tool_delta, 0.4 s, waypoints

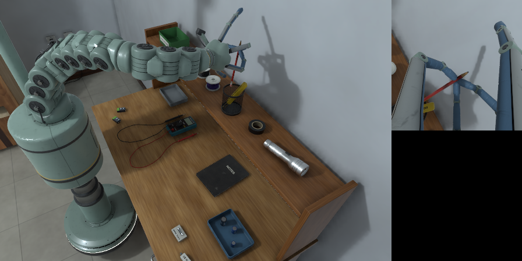R 162 497 873, 65 25 72, 74 0 -67, 5, tips 0 -9 166, 118 -38 181, 5 7 165, -5 7 165, -118 -38 181. Camera 1861, 0 72 69, 100 0 0

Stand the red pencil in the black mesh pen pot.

R451505502488512510495t500501499i500500500m498498499r502498498l500500500
